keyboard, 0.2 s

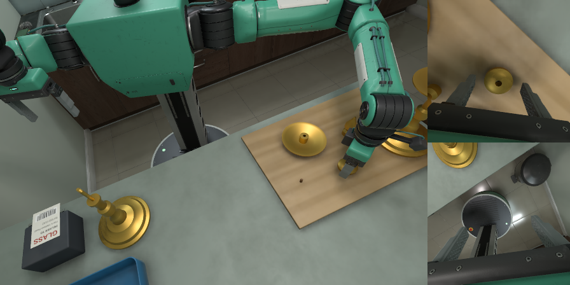R -477 375 409, 0 100 0, -100 0 -3, 110. L 309 599 331, -1 100 0, -63 0 -78, 79. Camera 642, -11 80 59, 99 13 0

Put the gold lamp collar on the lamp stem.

L> d1 f12
